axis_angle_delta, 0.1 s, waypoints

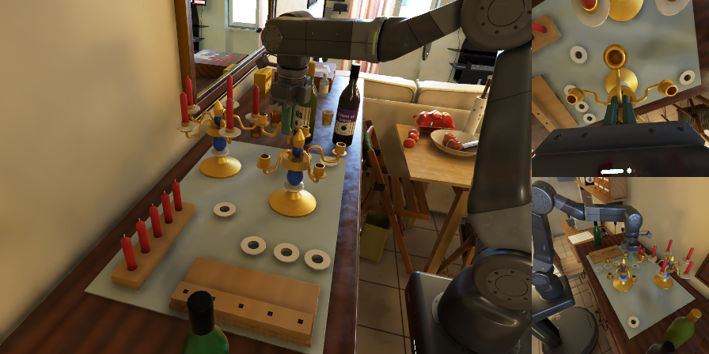R 527 -228 220, 0 0 -100, -32 -95 0, 7. Base. Camera 408 521 563, 18 -82 -54, -97 -25 4

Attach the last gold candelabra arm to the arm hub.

position: -0.1 0.0 -0.3; rotation: 0.45 -0.42 -0.78 0.2; gripper: 0.0
base: 0.0 0.0 0.0
